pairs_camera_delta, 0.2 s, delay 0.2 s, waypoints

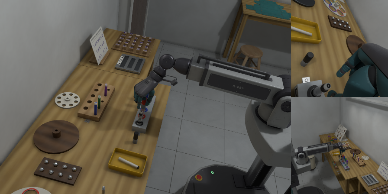R -12 37 1351, -13 77 63, -82 28 -51, 13, tips 15 25 122, 15 70 123, 6 36 87, -8 32 78, -18 32 70. Camera 1021, 13 -77 -62

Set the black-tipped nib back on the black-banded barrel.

position x=+0 y=+0 z=+0 rotation rx=-0.1 ry=+0.1 rz=-0.1 grip=+80 thumb thumb_x=+1 thumb_y=-35 thumb_z=+0 index index_x=+8 index_y=+33 index_z=-4 middle middle_x=+0 middle_y=+66 middle_z=+36 ring ring_x=+0 ring_y=-1 ring_z=-1 little little_x=+0 little_y=+0 little_z=+0
